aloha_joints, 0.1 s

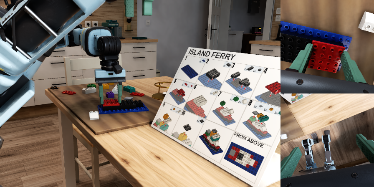R joints 167 39 -85 97 128 -115 68, 417 -200 371, 0 0 -100, 0 -100 0, 110. L joints 137 44 -100 122 95 -84 -20, 441 166 56, 1 -1 -100, -99 13 -1, 57. Torso joints 263. Base. Camera 190 -823 341, 34 91 -25, 94 -35 0
[2.383, 0.761, -1.740, 2.130, 1.662, -1.458, -0.349, 0.51, 2.911, 0.687, -1.477, 1.688, 2.237, -2.007, 1.181, 1.00, 0.263, 0.000, 0.000, 0.000]

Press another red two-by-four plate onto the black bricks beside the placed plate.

[2.372, 0.760, -1.750, 2.132, 1.649, -1.454, -0.345, 0.41, 2.912, 0.683, -1.477, 1.681, 2.236, -2.009, 1.179, 1.00, 0.262, 0.000, 0.000, 0.000]
